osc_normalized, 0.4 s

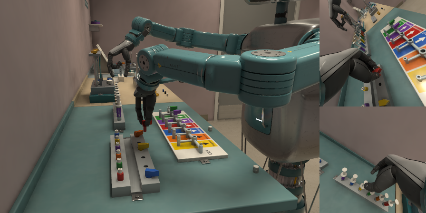R 632 -195 194, -2 24 -97, 100 10 0, 21, tips 15 22 124, 15 72 125, 6 44 74. L 541 84 86, 0 0 -100, -33 94 0, 7, tips 15 -34 124, 24 -55 126, 6 -57 125. Base. Camera 573 833 335, -10 -96 -26, -99 10 0

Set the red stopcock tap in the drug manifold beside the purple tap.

[0.000, 0.000, 0.000, 0.000, 0.000, 0.000, 0.55, 0.000, 0.000, 0.000, 0.000, 0.000, 0.000, 0.000, 0.000, 0.000, -0.378, -0.417, 0.059, 0.000, 0.008, -0.184, 1.00, 0.000, 0.000, 0.000, 0.000, 0.000, 0.000, 0.000, 0.000, 0.000, 0.000, 0.000, 0.000]
